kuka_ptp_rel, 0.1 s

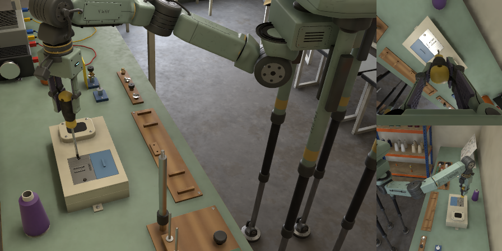R joints 18 111 -81 61 -76 108 -15, 811 157 1042, 0 0 -100, 88 -47 0, 31. Torso joints 617. Base. Camera 668 1017 1626, -15 -78 -61, -99 16 4

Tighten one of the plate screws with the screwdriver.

PTP_REL {A1 0.16, A2 0.47, A3 -0.72, A4 0.24, A5 0.78, A6 -0.46, A7 11.31}
GRIP(21.7)
